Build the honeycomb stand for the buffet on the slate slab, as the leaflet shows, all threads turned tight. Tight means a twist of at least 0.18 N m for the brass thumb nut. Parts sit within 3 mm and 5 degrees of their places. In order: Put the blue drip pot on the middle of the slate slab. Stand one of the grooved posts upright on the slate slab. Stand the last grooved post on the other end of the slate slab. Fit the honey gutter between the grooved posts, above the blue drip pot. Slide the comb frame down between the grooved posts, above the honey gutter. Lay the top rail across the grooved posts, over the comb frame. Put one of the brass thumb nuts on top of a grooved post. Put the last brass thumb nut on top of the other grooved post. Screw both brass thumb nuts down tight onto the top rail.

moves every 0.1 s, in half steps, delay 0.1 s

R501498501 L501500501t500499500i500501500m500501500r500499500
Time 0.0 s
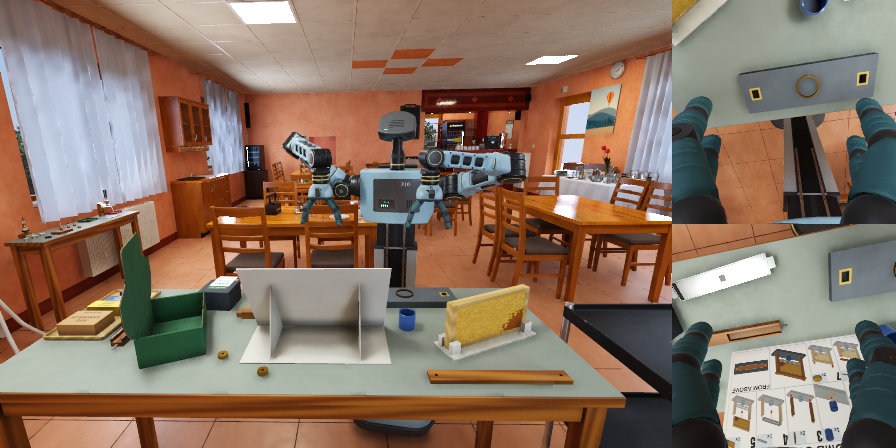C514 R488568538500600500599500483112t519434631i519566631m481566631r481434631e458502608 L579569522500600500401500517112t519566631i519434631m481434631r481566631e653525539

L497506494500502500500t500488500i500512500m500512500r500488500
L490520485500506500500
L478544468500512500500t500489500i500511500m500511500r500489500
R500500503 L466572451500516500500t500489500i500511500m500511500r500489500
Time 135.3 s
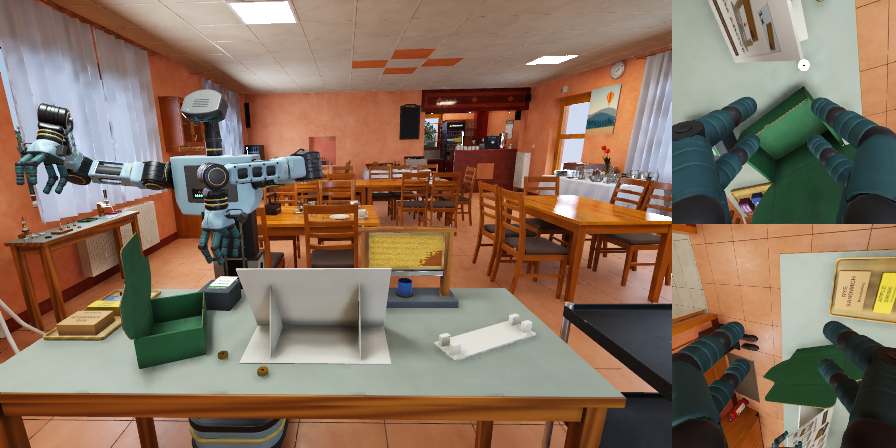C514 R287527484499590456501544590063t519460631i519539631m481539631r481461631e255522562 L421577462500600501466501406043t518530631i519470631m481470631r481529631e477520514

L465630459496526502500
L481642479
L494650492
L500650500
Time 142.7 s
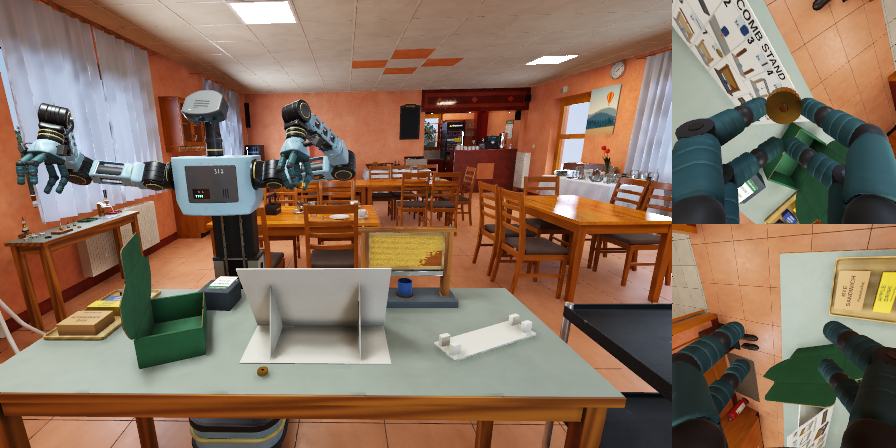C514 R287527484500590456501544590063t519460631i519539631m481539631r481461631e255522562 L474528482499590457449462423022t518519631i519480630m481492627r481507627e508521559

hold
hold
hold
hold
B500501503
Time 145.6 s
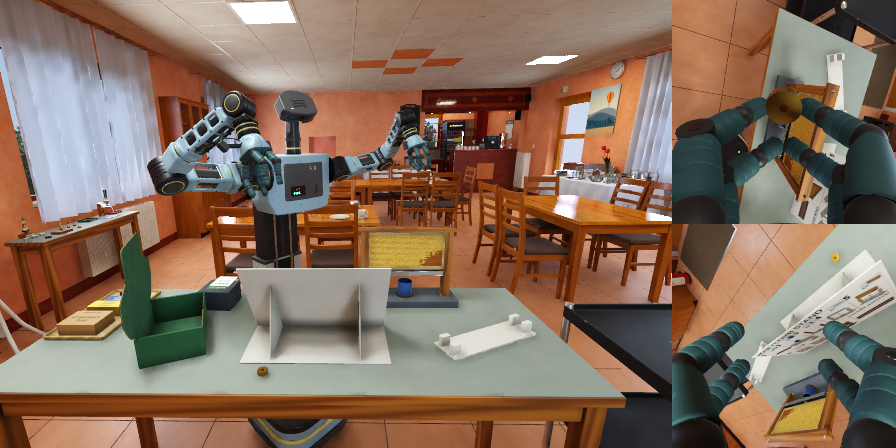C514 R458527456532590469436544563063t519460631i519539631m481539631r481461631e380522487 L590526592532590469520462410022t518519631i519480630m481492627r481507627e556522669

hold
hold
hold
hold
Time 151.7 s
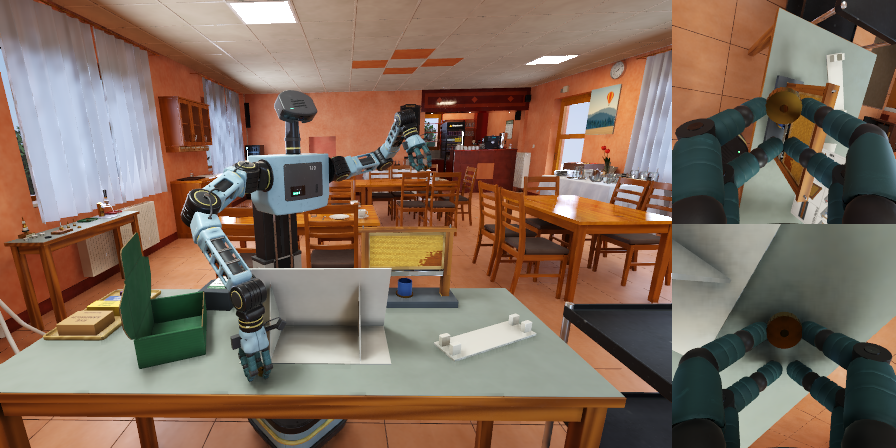C514 R449645433500600500558500419022t519481630i519520631m481509627r481492627e406545477 L590526592532590469520462410022t518519631i519480630m481492627r481507627e556522669

Rt500508498r500501500
hold
R499496501
R499482501
R500464500
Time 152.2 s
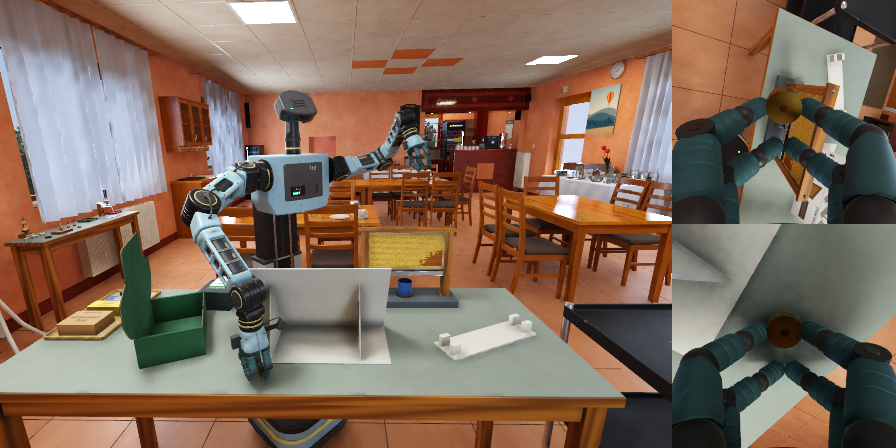C514 R449645433500600500558500419022t519481630i519520631m481508627r481493627e405545477 L590526592532590469520462410022t518519631i519480630m481492627r481507627e556522669

R497444494
R495430487
R495416479
R495406476
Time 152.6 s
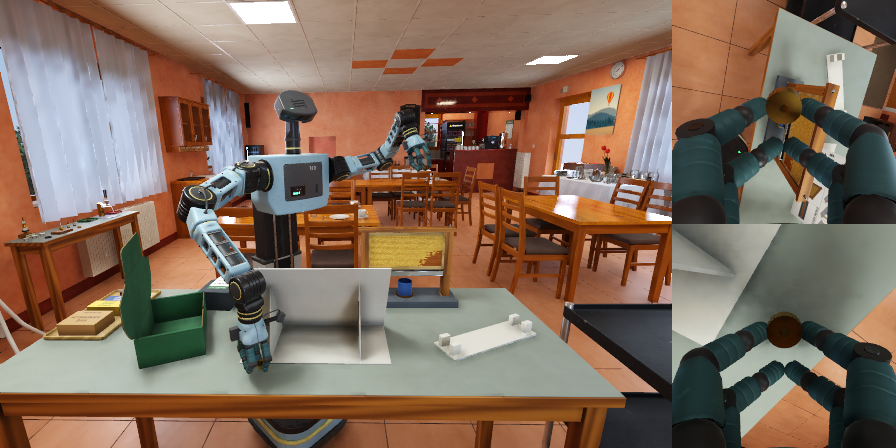C514 R449638432500600500558499419022t519481630i519520631m481508627r481493627e402542477 L590526592532590469520462410022t518519631i519480630m481492627r481507627e556522669

R495386482
R497370492
R496368499
R496378502
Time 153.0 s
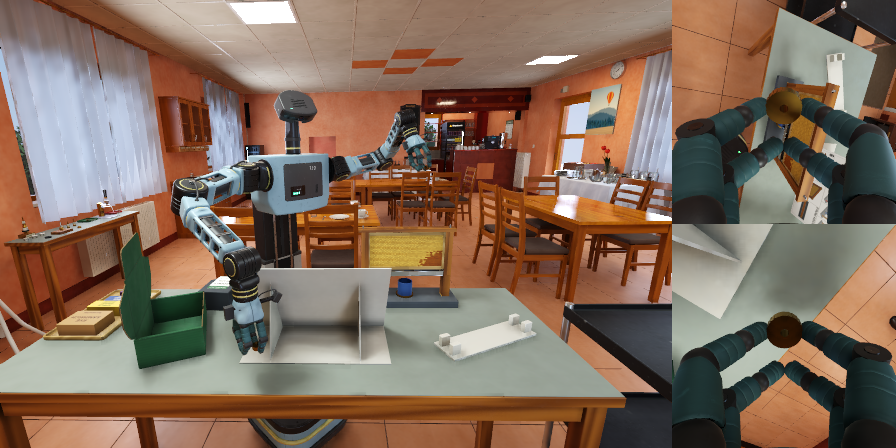C514 R449620428501600500558499419022t519481630i519520631m481508627r481493627e397536478 L590526592532590469520462410022t518519631i519480630m481492627r481507627e556522669

R497404503
R499430501
R500460500
hold
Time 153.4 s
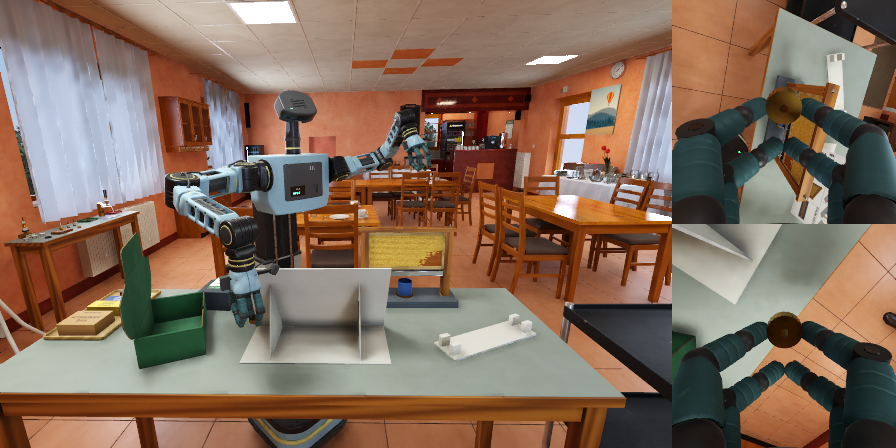C514 R448602428501600500558499419022t519481630i519520631m481508627r481493627e393531479 L590526592532590469520462410022t518519631i519480630m481492627r481507627e556522669

hold
hold
hold
R499480504 L501506487501480501500
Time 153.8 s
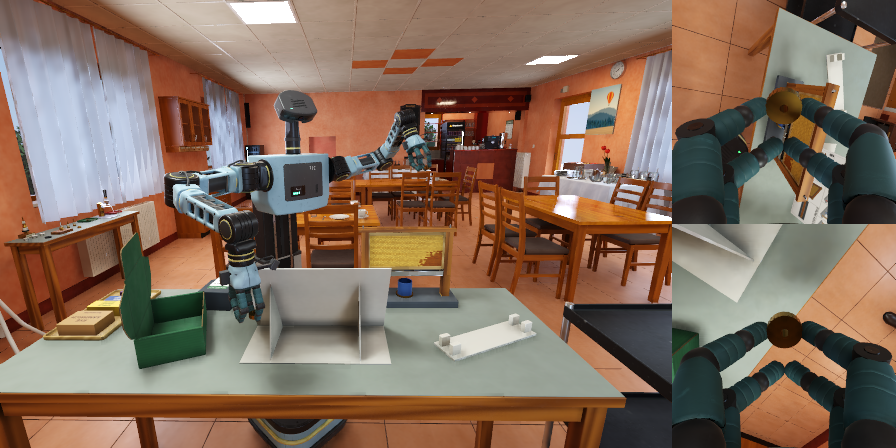C514 R448601428500600500558500419022t519481630i519520631m481508627r481493627e393531479 L590526592532590469520462410022t518519631i519480630m481492627r481507627e556522669

R500458506 L506516467503456506500
R506424511500496500500 L513530440505424510500
R513396518500494500500 L519542419507398513500
R526382536500486500500e497472503 L524548405506380514500
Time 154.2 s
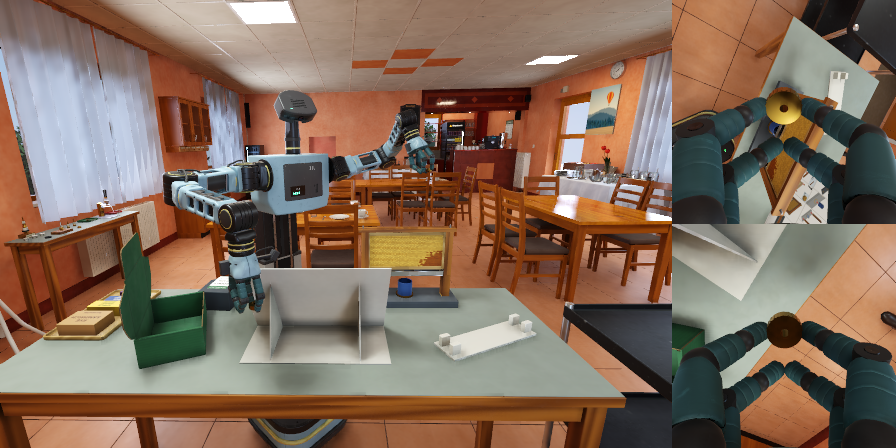C514 R449593429501600500559499419022t519481630i519520631m481508627r481493627e392530480 L591530586535592480545465418022t518519631i519480630m481492627r481507627e559519664

R540382554500480500500i500486495e501470501 L527552402503372517500
R557400579500472500500 L530552404500368517500e524454352
R571422600501464501500 L533554410498368517500e507452358
R582446617501460501500 L536552418493366513500e499462361
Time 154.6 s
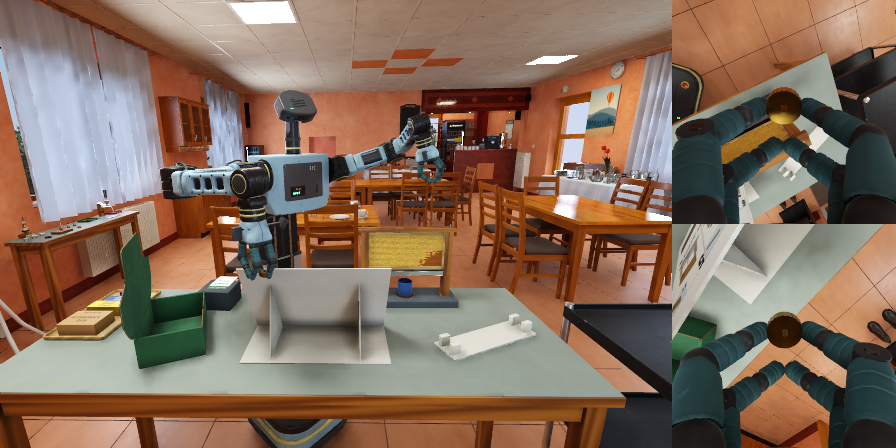C514 R456576438501600499568499427022t519481630i519520631m481508627r481493627e391526480 L596538570528596507592475468022t518519631i519480630m481492627r481507627e566511641

R591466625501456501500 L538550423489366512500e495484366
R593478629503454500500 L538550428486366509500
R596484632503452500500 L535552431483366509500
R596486632503452500500 L532554437482366505500
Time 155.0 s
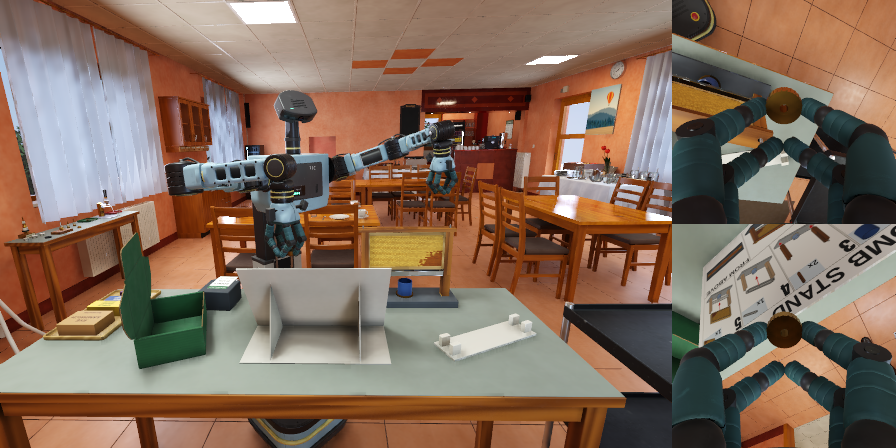C514 R471570457500600499584499446022t519481630i519520631m481508627r481493627e396524478 L602547557511598518589483542022t518519631i519480630m481492627r481507627e566507619

R594488633501454499500 L529554440479366502500
R594488633501454499500e592482485 L524554443479368499500
R596488635501454499500e603476490 L520554447479370496500
R594488633503454500500e612478496 L514558456483386495500
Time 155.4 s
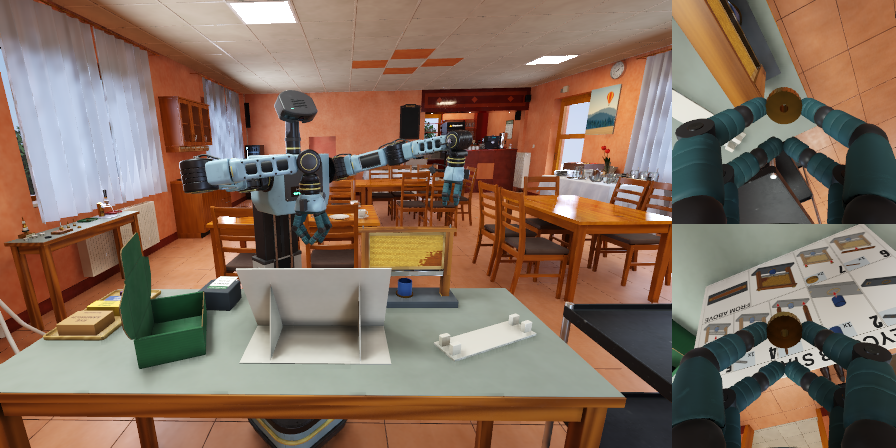C514 R486568478500600499595500469022t519481630i519520631m481508627r481493627e408521476 L607556547498599510536491593022t518519631i519480630m481492627r481507627e564512605

R594488633503454500500e620478504 L509560464484404493500
R594488633503454500500e625478514 L505556474489428495500
R594488633501454499500 L501546484491450495500
R593488635503454497500 L501528493494472497500
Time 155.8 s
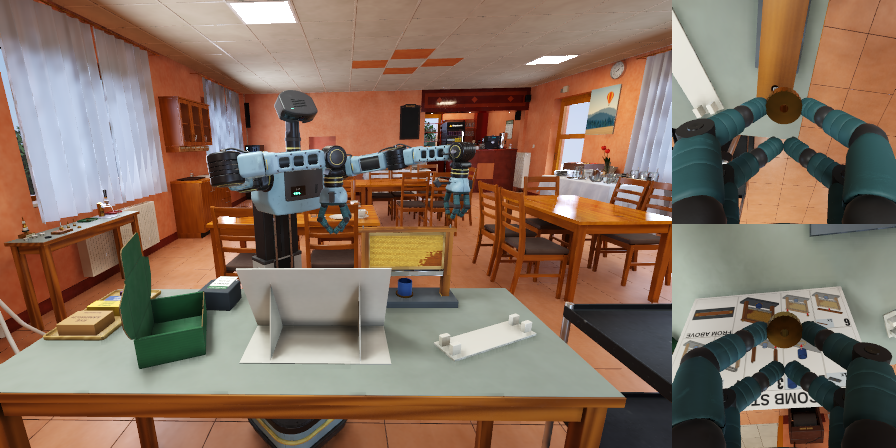C514 R502566499500600499600500494022t519481630i519520631m481508627r481493627e427517476 L609566540498600502484498599022t518519631i519480630m481492627r481507627e563517601

R591488633503454497500 L499514499
R587490629503456497500
R581494621501458499500
R568504603501464499500
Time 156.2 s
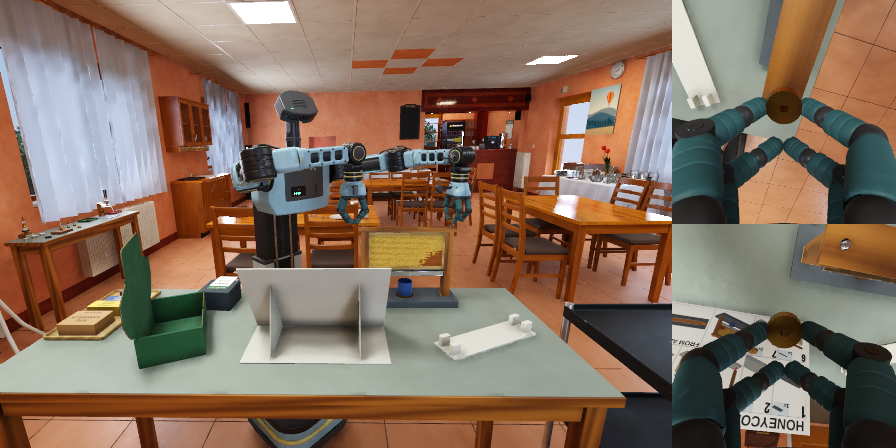C514 R517564519500600500598500519022t519481630i519520631m481508627r481493627e448515482 L609569539499600500476500597022t518519631i519480630m481492627r481507627e564519602

R555516585501472499500
R538524561501480499500
R524526542501486499500
R512518522
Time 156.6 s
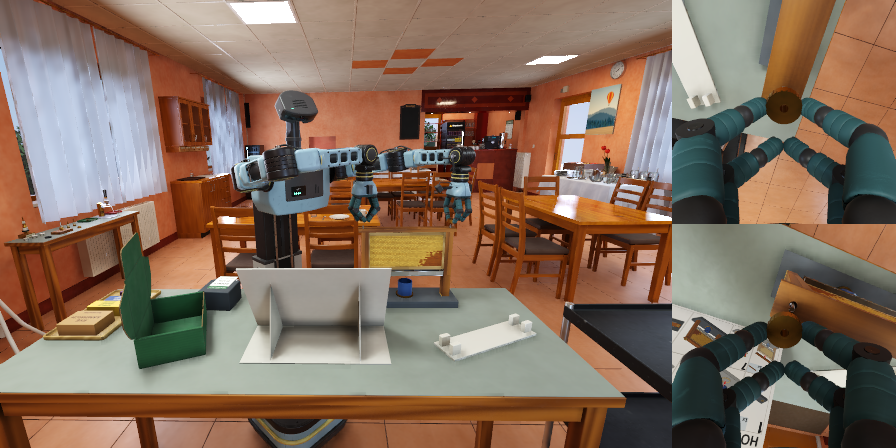C514 R526566533500600500594500534022t519481630i519520631m481508627r481493627e461515490 L609569540499600500476500597022t518519631i519480630m481492627r481507627e564519602

R503510511501496499500
hold
hold
hold
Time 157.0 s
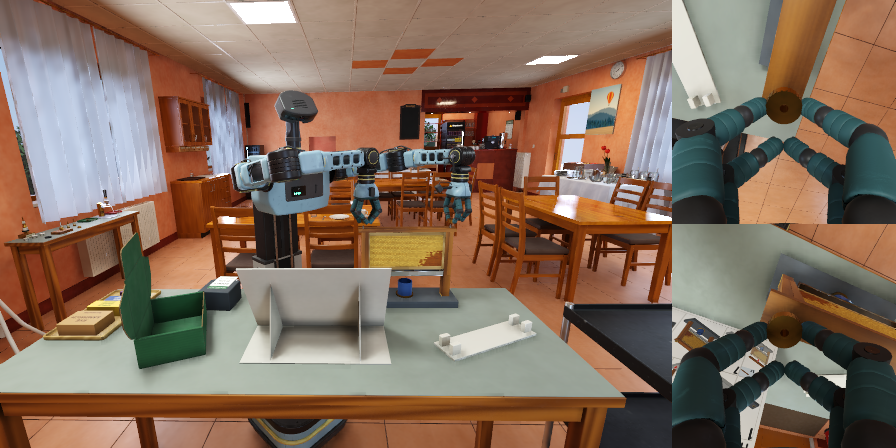C514 R528568535500600500593500537022t519481630i519520631m481508627r481493627e464516492 L609569539499600500476500597022t518519631i519480630m481492627r481507627e564519602

hold
hold
hold
R496498499 L492498500
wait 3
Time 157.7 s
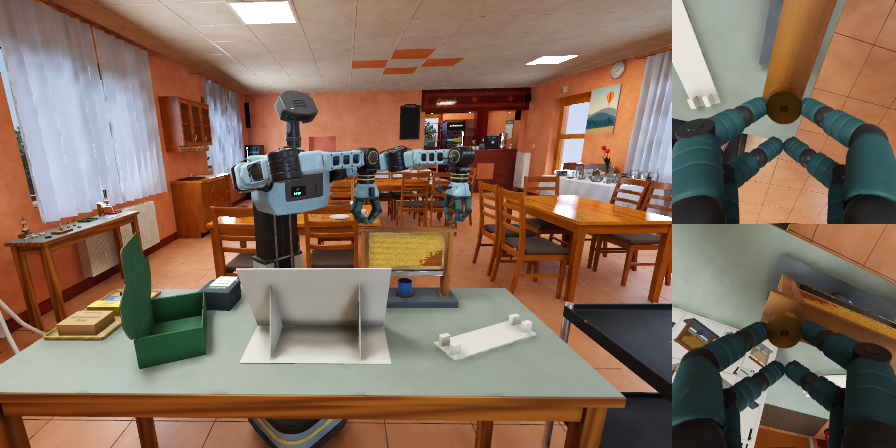C514 R528568535500600501593500537022t519481630i519520631m481508627r481493627e464517492 L609569539499600500476500597022t518519631i519480630m481492627r481507627e564519602

hold
R494500500
R494504500 L494502500
R494508500 L494506500
R494512500 L494510500
R496512499 L496510502
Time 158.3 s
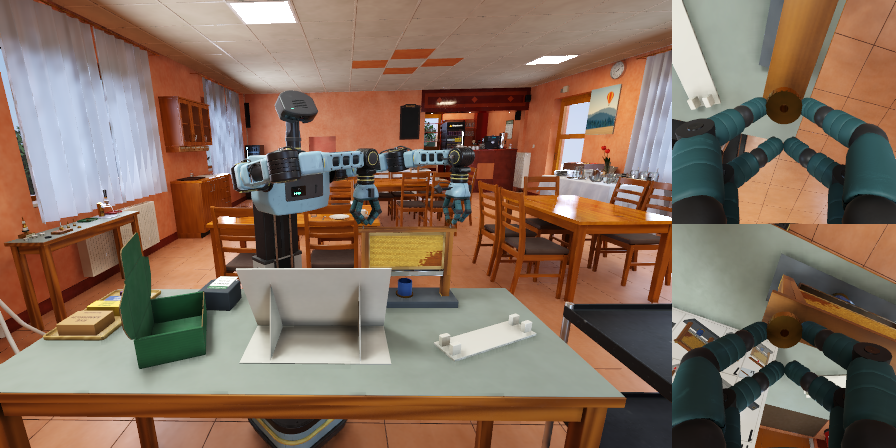C514 R527569535500600501593500537022t519481630i519520631m481508627r481493627e463517492 L609570539499600500476500597022t518519631i519480630m481492627r481507627e564519602

R497512500 L496510502
R497512500 L496510502
R497512500 L496510502
R497510500 L496508502
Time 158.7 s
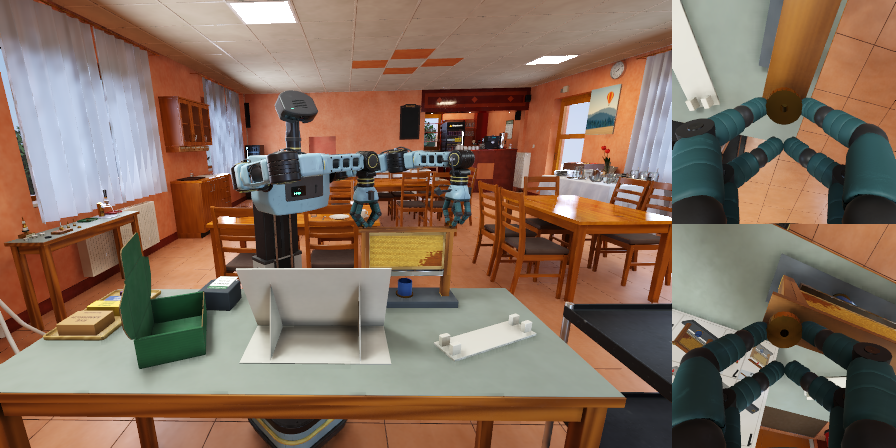C514 R527571535500600501593500537022t519481630i519520631m481508627r481493627e463518491 L609572539499600500476500597022t518519631i519481630m481492627r481507627e564520602

hold
hold
R497498500 L496498502
hold
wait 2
